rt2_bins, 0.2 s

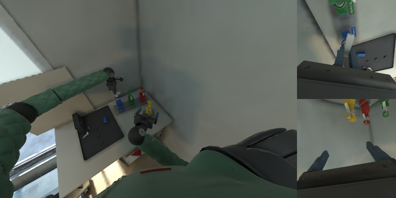R 491 -130 348, 78 -52 -35, 56 83 0, 110. L 847 85 252, 0 0 -100, -97 25 0, 15. Base. Camera 137 -21 901, 63 -19 -75, -29 -96 0

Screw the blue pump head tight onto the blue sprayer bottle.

0 128 128 128 128 128 128 0 129 128 122 128 128 128 232 128 128 128
